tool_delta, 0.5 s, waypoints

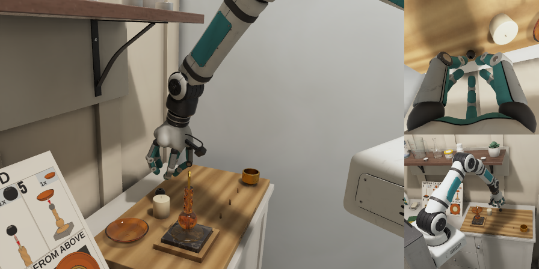R -85 380 868, -20 96 18, -97 -22 9, 36, tips 0 -26 147, 25 -8 146, 15 21 146, -15 21 146, -24 -8 146. Camera 502, 1 30 95, 100 -4 0

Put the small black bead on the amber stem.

R496501565500500500499t500501499i499500500m500500500r499500500l500500500
